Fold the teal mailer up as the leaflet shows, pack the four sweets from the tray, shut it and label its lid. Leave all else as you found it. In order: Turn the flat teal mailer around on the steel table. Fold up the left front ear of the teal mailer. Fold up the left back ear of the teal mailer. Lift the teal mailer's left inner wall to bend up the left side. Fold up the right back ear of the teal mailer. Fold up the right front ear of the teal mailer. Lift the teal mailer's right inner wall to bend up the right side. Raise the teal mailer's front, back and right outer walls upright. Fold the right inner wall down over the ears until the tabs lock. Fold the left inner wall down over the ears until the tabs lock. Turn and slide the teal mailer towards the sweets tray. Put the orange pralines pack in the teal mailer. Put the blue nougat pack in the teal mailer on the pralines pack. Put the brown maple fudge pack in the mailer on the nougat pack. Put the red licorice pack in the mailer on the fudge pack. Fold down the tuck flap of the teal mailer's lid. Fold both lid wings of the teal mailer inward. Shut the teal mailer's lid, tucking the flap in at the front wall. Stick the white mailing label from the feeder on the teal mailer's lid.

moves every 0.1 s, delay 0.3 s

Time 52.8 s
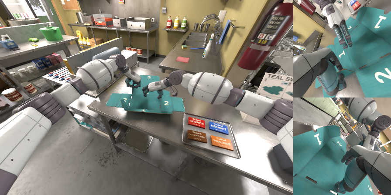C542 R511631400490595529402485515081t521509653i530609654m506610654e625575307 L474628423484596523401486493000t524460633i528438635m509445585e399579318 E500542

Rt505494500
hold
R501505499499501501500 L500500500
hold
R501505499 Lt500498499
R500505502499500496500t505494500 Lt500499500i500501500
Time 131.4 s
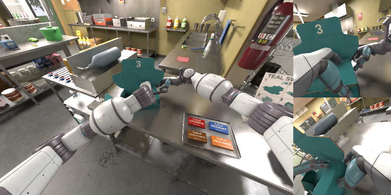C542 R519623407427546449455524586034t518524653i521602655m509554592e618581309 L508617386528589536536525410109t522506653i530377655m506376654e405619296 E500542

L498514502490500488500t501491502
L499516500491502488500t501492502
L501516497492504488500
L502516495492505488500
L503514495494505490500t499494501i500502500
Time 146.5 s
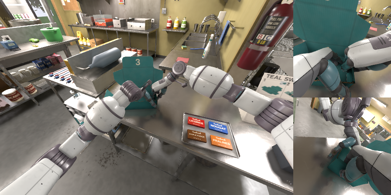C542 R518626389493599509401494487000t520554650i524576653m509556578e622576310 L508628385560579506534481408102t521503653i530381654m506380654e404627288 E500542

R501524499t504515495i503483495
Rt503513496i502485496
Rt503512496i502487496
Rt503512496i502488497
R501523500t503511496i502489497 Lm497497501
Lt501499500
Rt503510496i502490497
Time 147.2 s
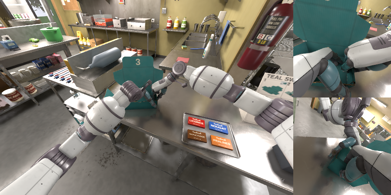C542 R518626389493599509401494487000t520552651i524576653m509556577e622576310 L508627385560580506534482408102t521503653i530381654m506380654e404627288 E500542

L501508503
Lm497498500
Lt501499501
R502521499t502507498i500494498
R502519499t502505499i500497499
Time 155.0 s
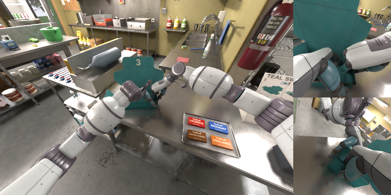C542 R518627388494599510401495487000t522549653i524574654m509556576e622576310 L509627384561579506533482407102t521503653i530381654m506381654e404627287 E500542

R502517501498500498500 L470483495498502501500
R501517500498500496500 L468476494500507503500m499499500
R499517500498500495500 L476476495502512506500m503504500
R499517500498500494500 L482478495504515507500m503506500
R500517500498500495500 L484478495504516508500
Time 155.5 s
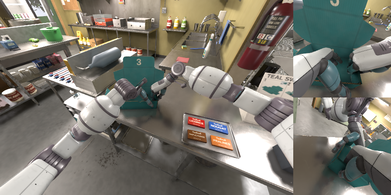C542 R518627388495599510401497487000t522549653i525574653m509556575e622576310 L501623382560580505532482407105t521503653i530381654m502375654e400625286 E500542

R500516500498500496500 L483479495504516508500m501502500e476475507
L482478496504516508500
L483479495504516507500
L485480495503515507500
L490488498502509504500
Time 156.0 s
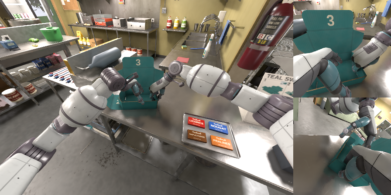C542 R517627388502599510401503487000t522549653i525573653m509556575e620573312 L491610378548588497508492401102t521503653i530381654m506381654e387614289 E500542

hold
hold
L500503502499500500500
hold
Lt500501500i499499500m500508499
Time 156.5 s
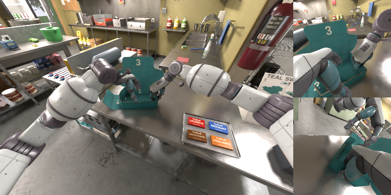C542 R517627388502599510401503487000t522549653i525573653m509556575e620573312 L485603376540591494491497400102t521503653i530381654m506381654e380606290 E500542

Lt500504500i496495500m500533490
Lt500508500i493492499m501557465
Lt500509499i493492498m503552446
Lm501529452
Lm501507479
Lm501502492
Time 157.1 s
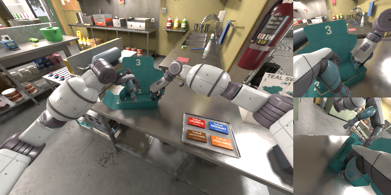C542 R517627388502599510401503487000t522549653i525573653m509556575e620573312 L485603375540591493491496400088t521510653i525374654m508429631e380606290 E500542

Lm500500496
hold
hold
hold
hold
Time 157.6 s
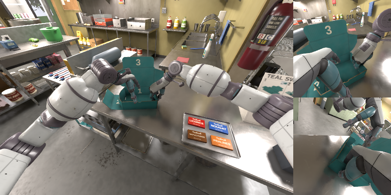C542 R517627388502599510401503487000t522549653i525573653m509556575e620573312 L485603375540591493491496400085t521514652i522371653m508445594e380606290 E500542

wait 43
L486502508500499504500t500495501i499507502
L471502514501497507500t500491501i499512502
L462501517501496508500t500489501i500514502
L462502516501496508500t500489500i500512500
L463502516501496509500t500490500i500509500
L464503516501496509500t500495500i500504500
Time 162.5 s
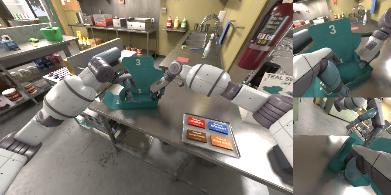C542 R517627388502599510401503487000t522549653i525573653m509556575e620573312 L478604378535594495494497400073t521507653i521380655m508445593e378604290 E500542

L464502516501496509500t500494500i500503500e487485498
L464503517501496508500i500503500e487485498
L465505517501497508500t500491500i501508500m500501497
L469511514500497508500t500499500i501500500m500501500
L480522510i500498500m500500501
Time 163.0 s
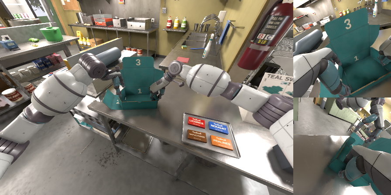C542 R517627388502599510401503487000t522549653i525573653m509556575e620573312 L458604386520598499502498400056t521495653i521391655m508445593e371597288 E500542

L493535506500499502500
L500543503t500501500
L504541503
L516529503
L531516503
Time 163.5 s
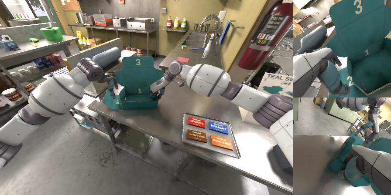C542 R517627388502599510401503487000t522549653i525573653m509556575e620573312 L447614390512599500505499400052t521492653i522393655m508446593e367596285 E500542

L540506504e523508517
L541504504e524506519
L537502503
R500516500 L532503502
L520501503i501499500
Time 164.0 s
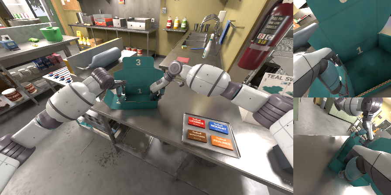C542 R517627388502599510401504487000t522549653i525573653m509556575e620573312 L459624391512599500505499400053t520492653i521392655m508445593e374603286 E500542

L506499503t502501500
L486487501t502501500
L472471501i500498500
L468458501
L475456501e483477502
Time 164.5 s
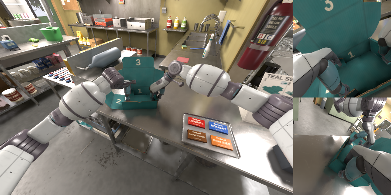C542 R517627388502599510401504487000t522549653i525573653m509556575e620573312 L469623391512599500505499400052t521492653i522393655m508445593e382605292 E500542

L486471502i500500499
L495491502t499500500i500501500
hold
hold
hold
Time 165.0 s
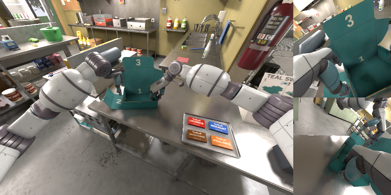C542 R517627388502599510401504487000t522549653i525573653m509556575e620573312 L457605391512599500505500400053t522492653i522391654m508445593e374596292 E500542

hold
L500502503
L501503505
hold
hold
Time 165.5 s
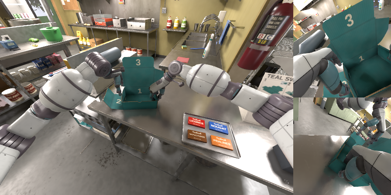C542 R517627388502599510401504487000t522549653i525573653m509556575e620573312 L457606391512599500505499400053t521492653i522392655m508445593e374596292 E500542

hold
L488497499502507500500t500497500i500502500
L476492496503515500500t500494500i500505500
L468489494504518500500t500491500i500508500
L469489494504519500500t500489500i500510500
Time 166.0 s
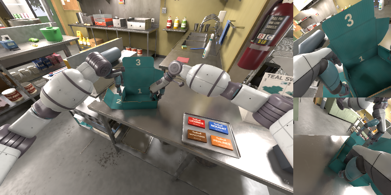C542 R517627388502599510401504487000t522549653i525573653m509556575e620573312 L458606391512599500504499400053t521492653i522392655m508445593e374596293 E500542

L471490495504519500500t500489500i500511500
L472492495503519500500t500499500i500502500
L472497495503518500500t500490499i501512499m500500497
L474500496503518499500t500501500i500503500m501500500
L479504498504518498500t500497500i500503500
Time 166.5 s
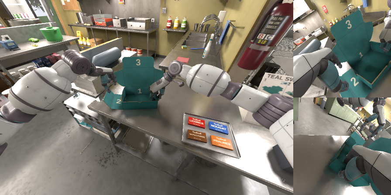C542 R517627388502599510401504487000t522549653i525573653m509556575e620573312 L443600387511599504472507404033t522479653i522405655m508445593e361590281 E500542

L483506499505518497500t500495499i500506499m500500501
L486509500505518497500t501484498i502516497m500500496
L486510500505518497500t500500501i500499500m499500500
L487512501505517497500t500505501e496502491
L487513501505517496500t499508501
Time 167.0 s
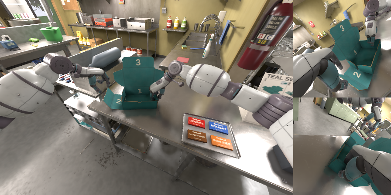C542 R517627388502599510401504487000t522549653i525573653m509556575e620573312 L432600385515599508443515419023t522473653i522413654m509446592e352587271 E500542

L487514501505518496500m500500501
L487515500505518497500
L487514501505517497500
L488515501504518497500
L488514501505518497500
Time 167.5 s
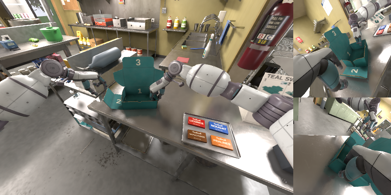C542 R517627388502599510401504487000t522549653i525573653m509556575e620573312 L425605384524596512422526443027t521475653i522410654m508446593e351589266 E500542

L488514501505518497500
L488514501505518497500
L488515502505518498500
L488515502505517498500
L489514501504516498500
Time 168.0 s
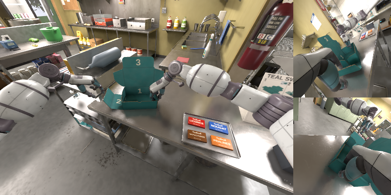C542 R517627388502599510401504487000t522549653i525573653m509556575e620573312 L419611383534593512411536473027t521475653i522410654m508446593e355595268 E500542

L493509501502511499500
hold
hold
hold
L506517502500501494500e505509499
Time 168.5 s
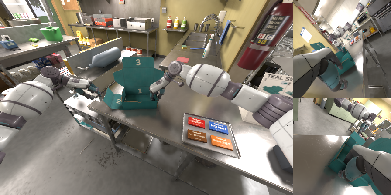C542 R517627388502599510401504487000t522549653i525573653m509556575e620573312 L414616383540591511409541499027t521475653i522410654m508446593e360598274 E500542

L514530502500502487500e513521499
L522530502499503483500
L526516503500502481500
L530503503500502481500
L533496503500502482500
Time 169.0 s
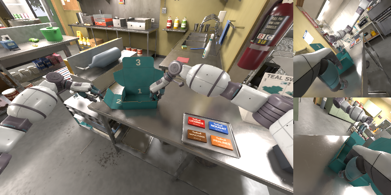C542 R517627388502599510401504487000t522549653i525573653m509556575e620573312 L418623383551586509414551501027t521475653i522410654m508446593e363602274 E500542

L535491503500502483500
L536491503500501485500e521518503
L538491503e515512503
L538491503500500499500i499499500e509506503
L538492502500499506500e502500504
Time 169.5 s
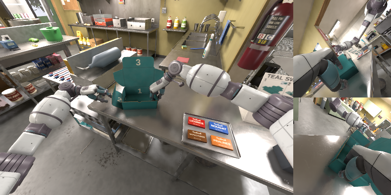C542 R517627388502599510401504487000t522549653i525573653m509556575e620573312 L436620383575565508434575505027t521475653i522410654m508446593e375614276 E500542

L535494501499499511500e497493504
L532496500499498515500
L528499500500498518500
L522502500500498520500
L516503501500498520500
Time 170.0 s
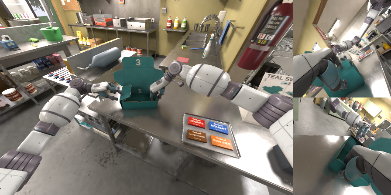C542 R517627388502599510401504487000t522549653i525573653m509556575e620573312 L454616383571570508430571504027t521475653i522409654m508446593e378616278 E500542

L511504502499498520500i499500501
L508505502499498518500
L504504502500499511500
L501503502500500504500
hold
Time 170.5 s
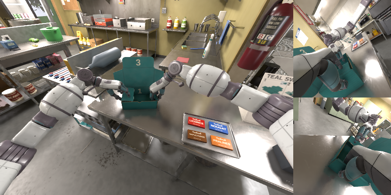C542 R517627388502599510401504487000t522549653i525573653m509556575e620573312 L463617383543590509410543500028t521475653i522408655m508446593e375607283 E500542

Li500501499
L501502503500500501500t500498500i500504499
L501503503500499503500t500495500i500503499
L500504502499499507500i501506499
L500506502499499510500t501494499i501506499m500500498
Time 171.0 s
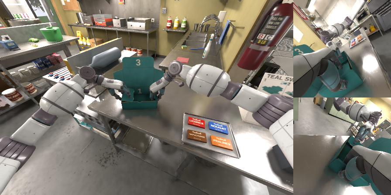C542 R517627388502599510401504487000t522549653i525573653m509556575e620573312 L463618383537593509407537500027t521475653i522409655m508446593e374604285 E500542

L501507503499499513500t501495499i501507499m500500497
L501508503500499514500e498485511
L501508503500499514500m500500498
L500508502499499512500t500497500i500504500
L499507502499499510500t500497500
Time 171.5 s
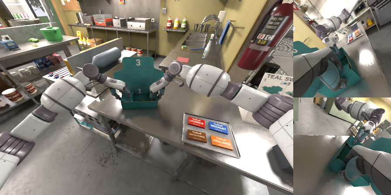C542 R517627388502599510401504487000t522549653i525573653m509556575e620573312 L463620383521597509402521498021t521471653i523413654m508446590e374601288 E500542

L498506503t500497500i500502500
L497505503500500502500t500497500i500504500
L496504502t500497500
L496503502i501505499
L495502503t500497500i501506499
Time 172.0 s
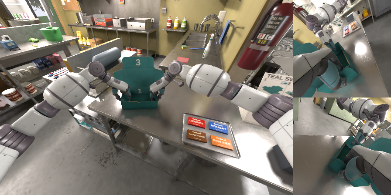C542 R517627388502599510401504487000t522549653i525573653m509556575e620573312 L461622383505600509400505497016t522467653i523416654m508446589e373595292 E500542

hold
hold
hold
R500502502500500500500 L500502502
hold
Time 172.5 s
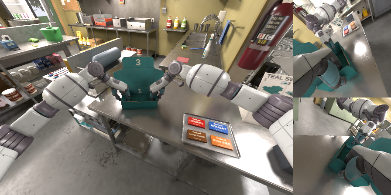C542 R517627388502599510401504487000t522549653i525573653m509556575e620573312 L460622383505600509400505497012t522463653i523416655m508446589e373595292 E500542

Lt500498500i501507499
hold
Lt500498499i501506499
R501506499498500500500 L498500500t500498499
R502512498 L496499500i501507499
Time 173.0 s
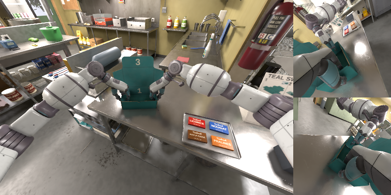C542 R517626388502599510401503487000t522550653i525574653m509556577e620573311 L460622383504600509400505497010t522462653i523419655m508446589e373595291 E500542

R503515497497500499500 L496499500500500499500
R503515497
R502515498498500499500
hold
R503515498
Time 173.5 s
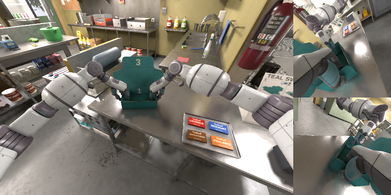C542 R517627388502600509401503487000t522550653i524574653m509556576e620574312 L460622383505599509400505497008t522461652i524418655m508446589e373595291 E500542

L498501501500501499500m500500499
L497500501500501494500i500507498
L495500500500501489500
L495499500500501487500
L495499500500501486500t500499500
L495500500500501483500t500498500i501507498m500500499
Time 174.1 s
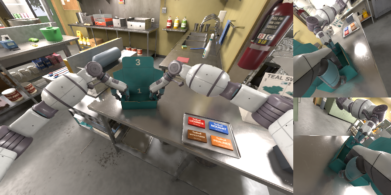C542 R517627388502600509401503487000t522550653i524574653m509557575e620574312 L460622383508599509400509498008t522460652i523419655m508446588e372596290 E500542

L493502501500502481500t500497499i501508498m500500498
L492505501501502480500t500497499i501509498m500500497
L493507501501501483500t500496499i501510498
L495511501500500490500i502511497m500500498
L497512502500500496500t500496500i502512497m500499498
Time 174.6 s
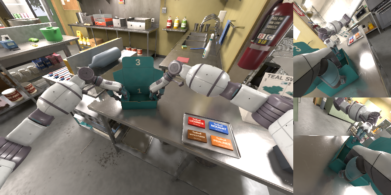C542 R517627388502600509401503487000t522550653i524574653m509557575e620574312 L459621382535593509406535500006t522459652i523420654m508446587e372604283 E500542

L498514502t500496499i502514496m500499497
L498516502i502515496e499501498
L499518502t500497499i502516496m500500498
L499516502i503517495m500500498
Lt501496499i503517495m500500498
